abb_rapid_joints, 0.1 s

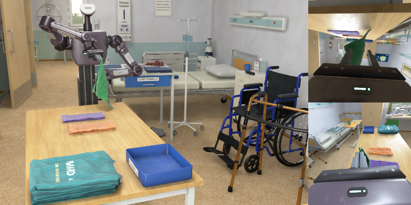R joints 128 24 -117 119 -51 -46 -13, 584 -7 1189, 93 21 -31, 22 -98 0, 3. L joints 18 35 -85 125 71 -38 6, 442 38 964, 93 -20 -31, 21 98 0, 46. Torso joints 760. Base. Camera 2888 -460 1530, -90 33 -27, 34 94 0
T_ROB_R: MoveAbsJ [127.6,23.5,-117.0,118.9,-50.8,-46.1,-12.7], vmax, fine, tool0;
T_ROB_R: g_MoveTo 2.7;
T_ROB_L: MoveAbsJ [17.8,35.3,-84.7,125.1,70.9,-38.2,5.7], vmax, fine, tool0;
T_ROB_L: g_MoveTo 45.9;
Set_torso [759.9];
Set_base [0.0,0.0,0.0];

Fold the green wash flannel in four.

T_ROB_R: MoveAbsJ [127.4,22.1,-114.1,117.2,-58.1,-42.4,-7.0], vmax, fine, tool0;
T_ROB_R: g_MoveTo 0.0;
Set_base [-0.1,0.1,0.0];
